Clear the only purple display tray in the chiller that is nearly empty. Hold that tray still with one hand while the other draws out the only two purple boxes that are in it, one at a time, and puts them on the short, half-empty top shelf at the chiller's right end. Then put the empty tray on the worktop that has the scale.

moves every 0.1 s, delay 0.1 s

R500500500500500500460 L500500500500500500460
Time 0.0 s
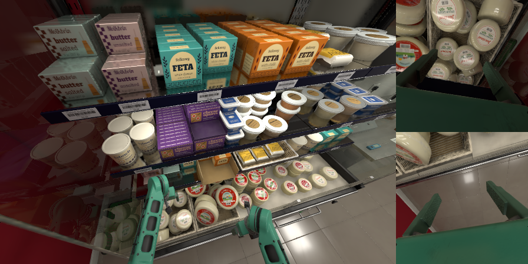C547 R557707273500600500597500525104e571636180 L456707304500600500403500475104e455629211

R498496500501499500460 L501497496501502500460
R496491500503496499460 L502492490502506501460
R492481500507492499500 L505483479503513502500
R487470499510488498500 L508475468504520502460
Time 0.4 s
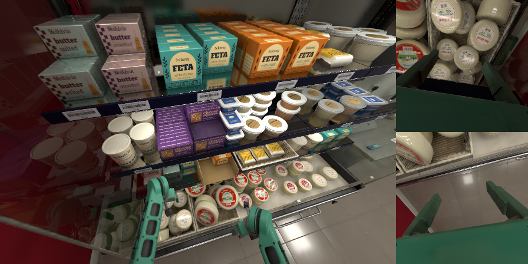C547 R554702273501600506595497532097e572635177 L457702299498600503401499487087e455632204

R480460498513485498460 L509466466505526503460
R473457497514484497460 L507462470505529504460
R469455497513484497460 L505457481506529506460
R466455497512485498465 L503456489505529506460
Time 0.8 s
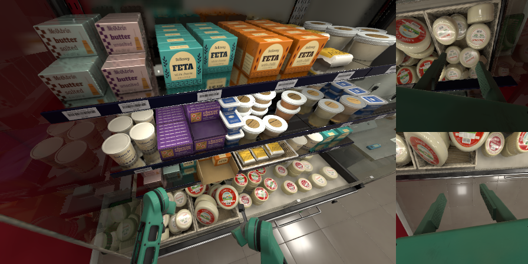C547 R545687272502597523587487548066e579632170 L460689289496599511402494521056e455638188

R464455496512486498500 L502454494505529507468
R463456496513486498500 L501454496505529507500
R465457495512486498500 L501455496505528507500
R467459495511486498500 L501456496505528507500
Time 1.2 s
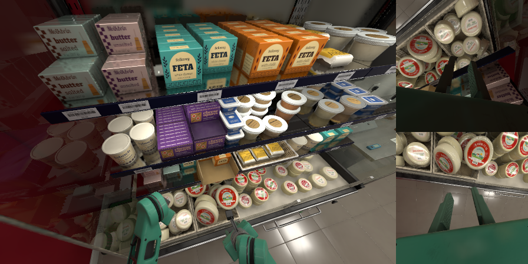C547 R531669270499592539575475561040e588630172 L460671286493597521419482556024e455638183

R473467496509489499500 L501465497504523506500
R480477497506493499500 L501475497503517504500
R489488499503496500500 L501486498501509502500
R495495500
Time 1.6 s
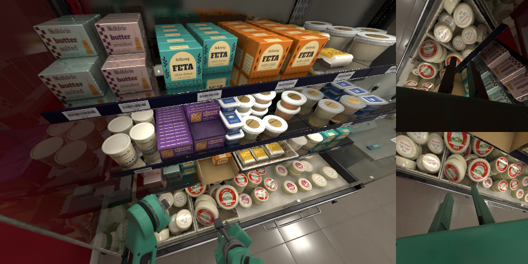C547 R522658269495588547567468567040e591630176 L460659285493596527437474573024e455637182

hold
L500501500500500500500
L500500500
L500499500
R501495500e501494500 L500494500e500495501
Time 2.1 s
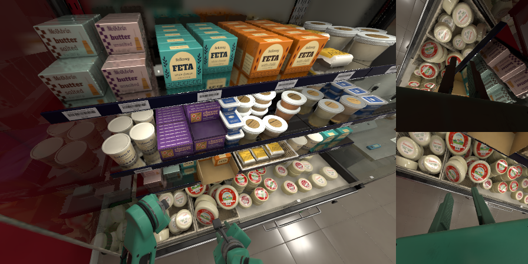C547 R522658269495588547567468567040e591630176 L461659285493596527437475574024e455637182

R500486500e501485500 L500486501e500487500
R500477500e500479501 L500478501e500479501
R500474500e500477501 L500474500e500477501
R500474500e500478501 L500474499e500477501
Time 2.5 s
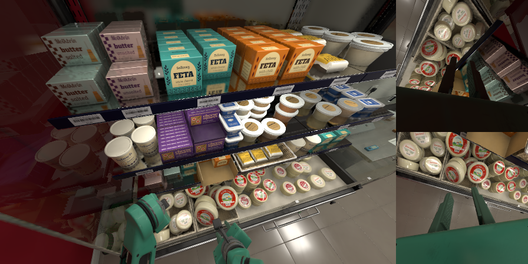C547 R524654268494588547567468567040e592627175 L462655284493596527437475573024e457634181

R500476500e500478501 L500476500e500477501
R500481500e501478500 L500481500e500478499
R500489500e502482499 L500489500e500484497
hold
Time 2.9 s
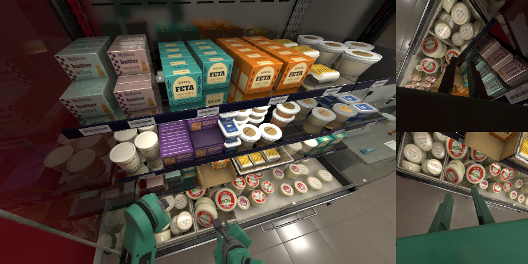C547 R517652268495588547568468566040e584623174 L455652286494596528438475574024e449631183

hold
hold
hold
hold
L500500500 B500499500
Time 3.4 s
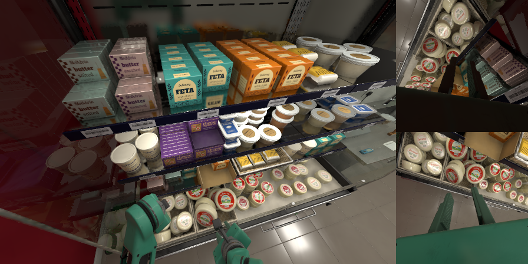C547 R517654268495588547568468566040e584625174 L455654286494596528438474574024e449633183

B500494500
B501486500
B502476500
B502467500
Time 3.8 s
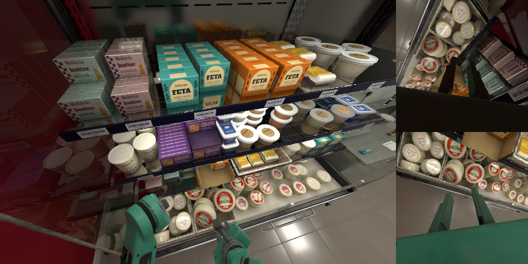C548 R524658269494588547567468567040e594630177 L462659285493596527437475573024e459637182

B503459500
B503451500
B504445500
B504439500
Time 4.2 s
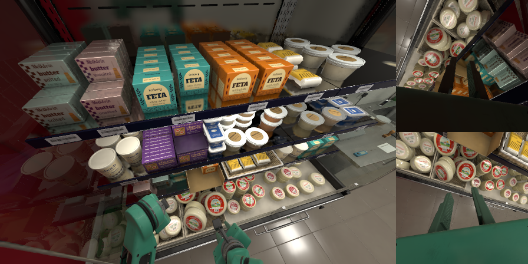C548 R534657270495588547567468567040e599628176 L472658286493596527437475573024e464636182

B504435500
B505433500
B505431501
B505430501
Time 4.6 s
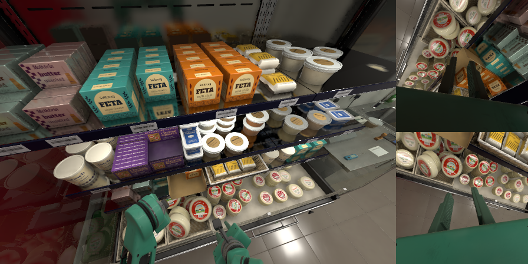C548 R537657272494588547567468567040e602629178 L475658288493596527437474573024e467636184

B504430500
B504432500
B505435500
B505438500
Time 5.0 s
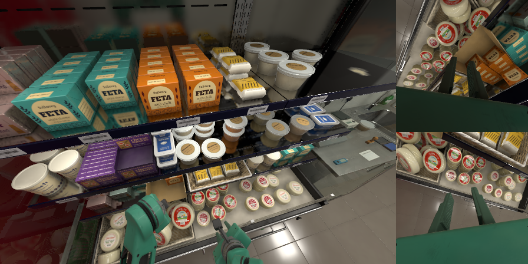C548 R528655270495588547567468567040e597626177 L467656286493596527437475574024e461634183

B504443500
B503450500
B503457500
B502465500
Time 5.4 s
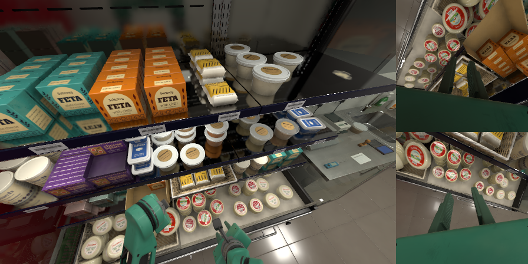C548 R526656265494588547567468567040e595627172 L464657281493596527437475573024e460635178

B502473500
B501483500
B501491500
hold
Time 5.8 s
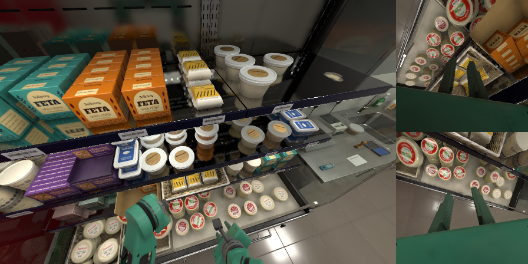C548 R521660268495588547568468566040e589631174 L460661285493596527438475574024e454639182

hold
hold
hold
R494496503502498500500 L495496499501504502500
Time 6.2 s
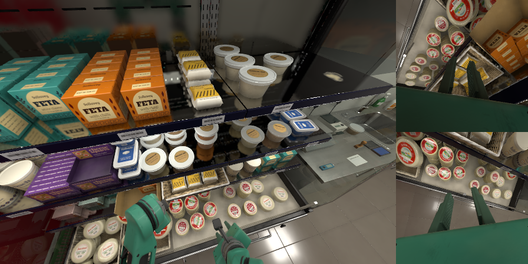C548 R520660268495588547568468566040e588631174 L459660285493596528438474574024e453639182

R485490506504496499500 L489491497501509504500
R471481510507492498500 L480483494503516507500
R460474515510488498500 L472476493504522509500
R452469517512486498500 L467472491504526511500
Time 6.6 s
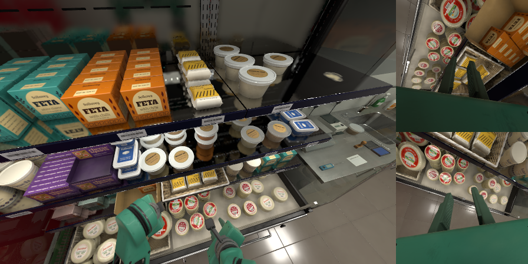C548 R510653272492584554560461570040e584633181 L452655283491594532456467584024e452639179

R449467519514485497500 L465470492504527513500
R447465519514484497500 L464470494504527514500
R446465518514484498500 L463470496504527515500
R447465518513484498500 L463470499503527516500
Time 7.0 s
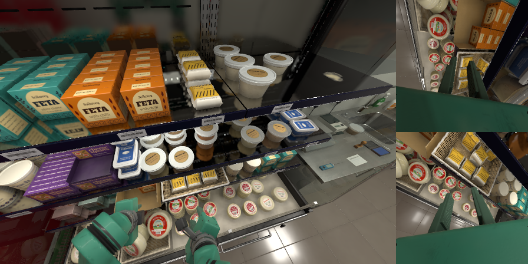C548 R487638280481571567541444572040e572636192 L436641280488590543501457590024e451638175

R447466518514484498500 L462470500503527517500
R446465518514484498500 L461469501503527517500
R445465517514484498500 L461469500503526517500
R446464517513484498500 L463470501503526517500
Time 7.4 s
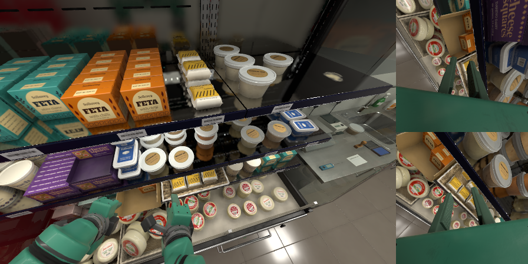C548 R465624288468559574523429567040e559635200 L420629281485584552543458580024e449636177

R445465516514483498500 L463470501504526518500
R446465516514484498500 L462470502503526519500
R447466516514484498500 L462470503503524519500
R446464516514484498500 L461469506502523520500
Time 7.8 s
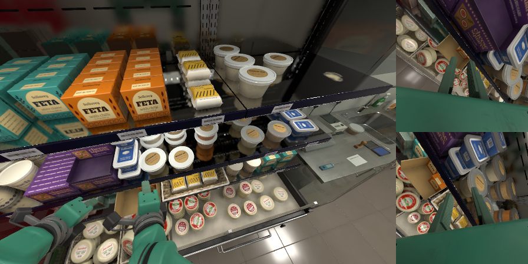C548 R444610294453546575507417555040e545632207 L405617282484578561577471557024e445634182

R447466516513484498500 L461470507502523521500
R448467515513484498500 L462470508502522521500
R453470514512485498500 L465472507502521519500
R465478510509489498500 L473478506502516515500
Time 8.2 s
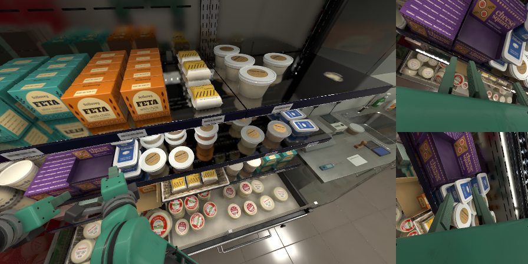C548 R424597300439536571493409540040e533626215 L391605285483571568595493530024e438630188

R476485506506493499500 L481485504502511511500
R489494503503496500500 L492494502
R496499501 L498499500500501502500
L500500500
